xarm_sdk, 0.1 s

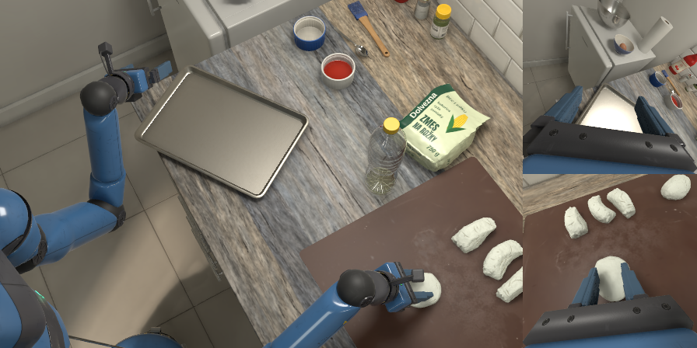R 785 -172 43, 72 -13 -69, -18 -98 0, 40. L 486 576 184, 62 52 -58, 76 -59 28, 94. Camera 338 -456 1487, 17 43 -88, 88 -47 -7
right.set_servo_cartesian([784.8, -171.9, 42.8, -179.9, -46.7, -10.4])
right.set_gripper_position(362)
left.set_servo_cartesian([485.7, 576.0, 184.5, 154.2, -50.0, 72.3])
left.set_gripper_position(850)

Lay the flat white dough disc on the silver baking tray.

right.set_servo_cartesian([790.7, -173.0, 30.4, -179.8, -46.9, -10.4])
left.set_servo_cartesian([485.5, 576.1, 184.6, 154.2, -50.0, 72.3])
